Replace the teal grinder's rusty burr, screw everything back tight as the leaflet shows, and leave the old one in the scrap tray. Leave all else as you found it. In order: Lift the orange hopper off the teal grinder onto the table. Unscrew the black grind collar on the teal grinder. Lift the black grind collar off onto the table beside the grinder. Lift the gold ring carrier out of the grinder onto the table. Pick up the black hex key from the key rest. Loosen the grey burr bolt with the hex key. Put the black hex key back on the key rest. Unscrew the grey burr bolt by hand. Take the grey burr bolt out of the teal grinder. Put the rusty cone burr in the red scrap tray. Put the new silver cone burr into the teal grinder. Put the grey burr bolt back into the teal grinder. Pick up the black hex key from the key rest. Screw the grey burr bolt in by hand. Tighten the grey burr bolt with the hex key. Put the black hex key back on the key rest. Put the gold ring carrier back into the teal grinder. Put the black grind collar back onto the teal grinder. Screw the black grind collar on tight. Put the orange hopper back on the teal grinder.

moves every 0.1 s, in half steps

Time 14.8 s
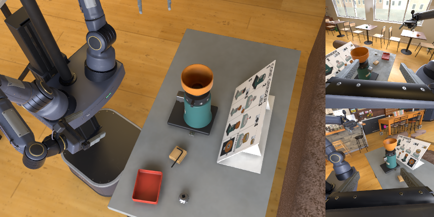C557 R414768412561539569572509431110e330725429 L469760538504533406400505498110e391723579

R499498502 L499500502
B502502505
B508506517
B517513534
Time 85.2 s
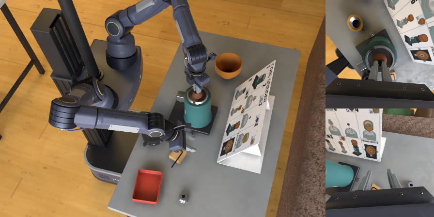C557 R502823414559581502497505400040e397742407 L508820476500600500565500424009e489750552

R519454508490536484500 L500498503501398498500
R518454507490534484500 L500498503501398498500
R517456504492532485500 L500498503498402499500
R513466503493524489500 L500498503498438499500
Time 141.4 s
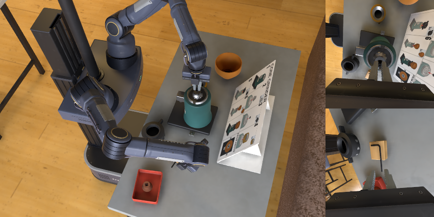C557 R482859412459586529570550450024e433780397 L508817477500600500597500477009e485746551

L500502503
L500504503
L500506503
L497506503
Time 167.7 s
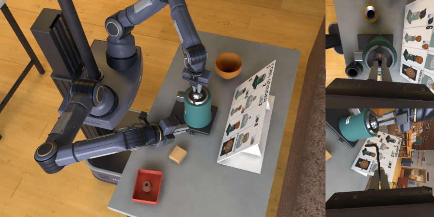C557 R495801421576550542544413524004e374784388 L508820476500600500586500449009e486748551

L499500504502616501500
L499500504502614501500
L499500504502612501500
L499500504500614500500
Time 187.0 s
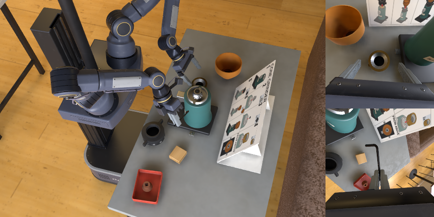C557 R486811429529591469569458441004e400728425 L508856523552581475456501410101e490771606

R481554461524496531500
R483560467522496529500
R484568476522496529500
R484574482525498529500
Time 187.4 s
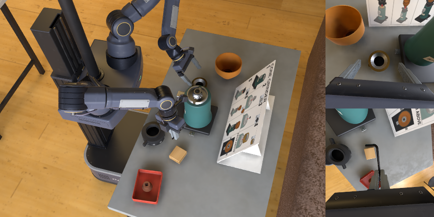C557 R483822422512598484576481438004e406736415 L508856523552581475456501410101e490771606

R484580484525498529500
R486580488524496528500
R486580491524496528500
R488582490525496529500
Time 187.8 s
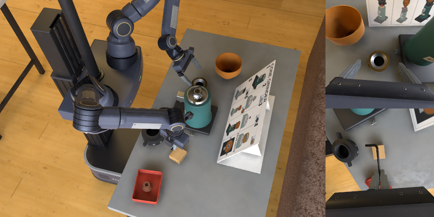C557 R480840419489599505579511439004e416750405 L508856523552581475456501410101e490771606

R486580488524496531500
R486578488522496529500
R488578490524496528500
R489578491522498526500
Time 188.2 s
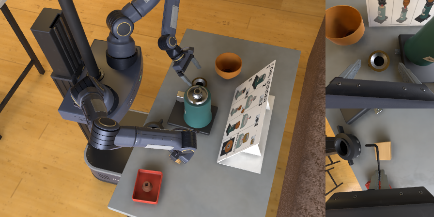C557 R478857416469593521575538446004e426767398 L508856523552582475456501410101e490771606

R491566492516498518500
R495548496508498509500
R496528499
hold
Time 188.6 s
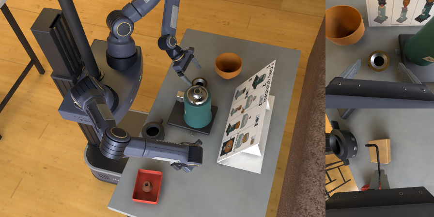C557 R477868415460587528571549450004e432779396 L508856523552582475456501410101e490771606

hold
hold
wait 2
R500498503 L500500503
hold
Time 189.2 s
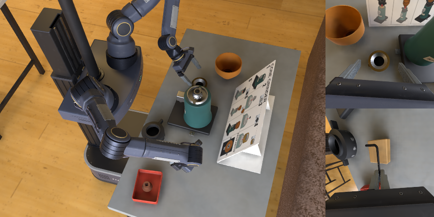C557 R477868415460587528572549450004e432779396 L508856523552582475456501410101e490771606

R500498503
hold
hold
R500508500 L502508501499500502500
R500518500 L507520498
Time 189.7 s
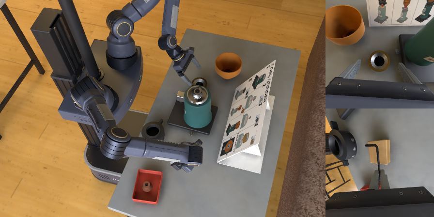C557 R477868415460587528572549450004e432779397 L508856524552582475456501410101e490772606

R500520500499500502500 L512534495499498502500
R498512499499500502520 L515540492
L515540494
L515536494
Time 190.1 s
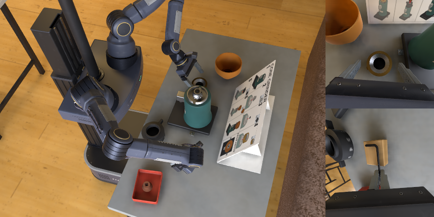C557 R478872415459587528571549450004e433781397 L512864522552582475457499410101e493779605

R499498502 L512532495
L509530495
L507520495
L504512498
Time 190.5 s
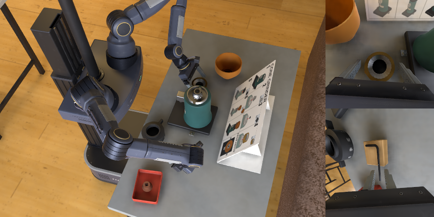C557 R478872415459587528571549450024e433781397 L514870521552582475457500410101e495785603

hold
hold
hold
L500498500500500500460
L500498500500500500460
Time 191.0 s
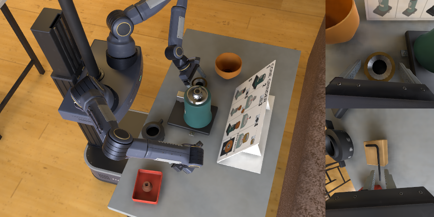C557 R478872415459587528571549450024e433781397 L515871521552582475457500410101e496786603

L499498502500500500460
hold
hold
L497500500500500500460
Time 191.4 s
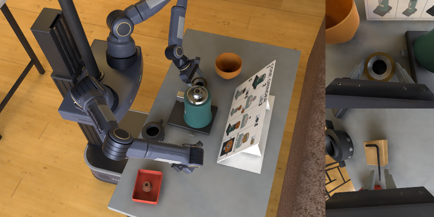C557 R478872415459587528571549450024e433781397 L515871521552582475457500410079e496785603

L499500502500500500490
L500500500500500500490
R500494500 L500494500500500500490
R503486497 L499486502
R508472494 L498470499
